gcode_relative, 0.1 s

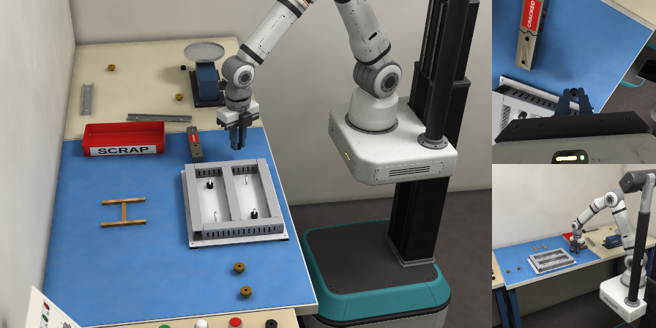R 511 144 904, 0 0 -100, -91 -42 -1, 16. Base. Camera 821 1727 1959, -17 -80 -57, -98 20 0

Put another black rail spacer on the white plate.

G91 G1 X0.0 Y20.3 Z7.0 A0.0 B-0.1 C-0.5 S0.0
